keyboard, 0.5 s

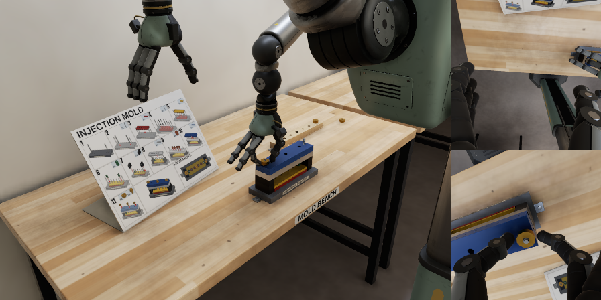R 97 527 987, -1 100 0, -88 -1 -47, 30, tips 0 -24 145, 23 101 130, 0 23 147, -23 102 129. L -138 242 813, 0 100 0, 73 0 69, 126, tips 0 76 145, 23 -74 147, 0 -74 147, -23 -74 147. Base. Camera 655, -2 45 89, 100 4 0

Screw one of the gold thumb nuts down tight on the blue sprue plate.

R> d2 w2 q60 x1
